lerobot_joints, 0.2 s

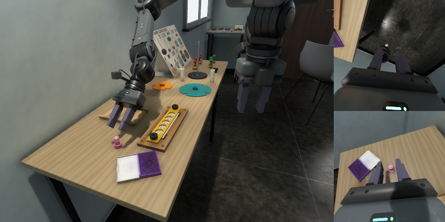R joints 64 22 -107 80 -3 -28 -93, 613 24 77, 65 45 -61, 57 -82 0, 36. L joints 101 55 -125 137 -67 -14 -133, 300 250 165, 0 0 -100, -86 50 0, 38. Torso joints 476. Base. Camera 677 531 408, -37 -78 -51, -89 45 -4
{"right_j1.pos": 64.4, "right_j2.pos": 21.8, "right_j3.pos": -106.6, "right_j4.pos": 79.6, "right_j5.pos": -2.9, "right_j6.pos": -28.2, "right_j7.pos": -93.0, "right_grip.pos": 39, "left_j1.pos": 101.1, "left_j2.pos": 54.7, "left_j3.pos": -124.6, "left_j4.pos": 136.9, "left_j5.pos": -67.4, "left_j6.pos": -13.8, "left_j7.pos": -132.8, "left_grip.pos": 40, "t1.pos": 476.3, "forward.pos": 0.0, "left.pos": 0.0, "turn_left.pos": 0.0}

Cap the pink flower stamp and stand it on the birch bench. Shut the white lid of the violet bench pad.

{"right_j1.pos": 64.7, "right_j2.pos": 22.1, "right_j3.pos": -106.5, "right_j4.pos": 80.2, "right_j5.pos": -3.3, "right_j6.pos": -28.4, "right_j7.pos": -92.9, "right_grip.pos": 39, "left_j1.pos": 101.1, "left_j2.pos": 54.7, "left_j3.pos": -124.6, "left_j4.pos": 136.9, "left_j5.pos": -67.4, "left_j6.pos": -13.8, "left_j7.pos": -132.7, "left_grip.pos": 40, "t1.pos": 476.3, "forward.pos": -0.1, "left.pos": 0.1, "turn_left.pos": 0.0}
